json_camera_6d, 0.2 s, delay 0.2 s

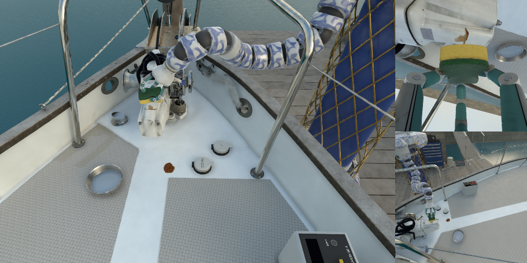R -200 -167 1025, -62 49 61, -27 60 -75, 42, tips 0 -28 147, 28 20 148, -21 12 146. Camera 1497, 0 -71 -70
{"arm": {"position": [-0.200, -0.167, 1.025], "rotation": [0.733, 0.634, 0.245, -0.269, 0.602, -0.752], "gripper": 0.042, "thumb": [0.000, -0.028, 0.147], "index": [0.028, 0.020, 0.148], "middle": [-0.021, 0.012, 0.146]}}

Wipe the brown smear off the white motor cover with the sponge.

{"arm": {"position": [-0.211, -0.200, 1.090], "rotation": [0.717, 0.656, 0.236, -0.310, 0.603, -0.735], "gripper": 0.026, "thumb": [0.000, -0.024, 0.146], "index": [0.024, 0.013, 0.146], "middle": [-0.021, 0.011, 0.146]}}
